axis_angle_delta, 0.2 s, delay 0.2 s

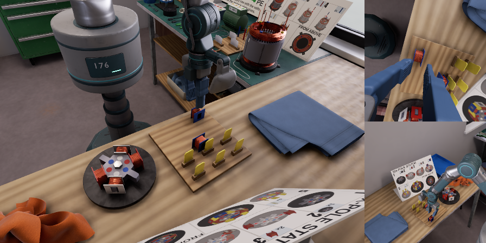R 514 255 902, 12 2 -99, 96 27 12, 30. Camera 994 8 1358, -65 26 -71, 34 94 3

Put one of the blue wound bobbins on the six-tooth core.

position: -0.7 1.2 -1.4; rotation: 0.41 0.31 0.86 1.0
